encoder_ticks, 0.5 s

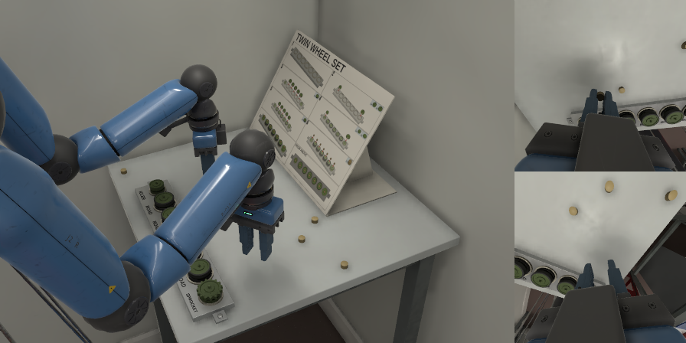R joints -23 13 96 0 -109 -10, 474 -50 870, -1 0 -100, 54 -84 0, 29. L joints 1 12 98 0 -109 -26, 504 222 875, 1 0 -100, -43 -90 0, 14. Torso joints 711. Base. Camera 131 -712 1596, 38 71 -59, 87 -49 -4
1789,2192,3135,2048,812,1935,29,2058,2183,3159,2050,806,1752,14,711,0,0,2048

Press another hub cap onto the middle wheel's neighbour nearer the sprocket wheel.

1878,2313,2957,2047,871,1941,29,2171,2050,3317,2047,777,1639,0,711,0,0,2048
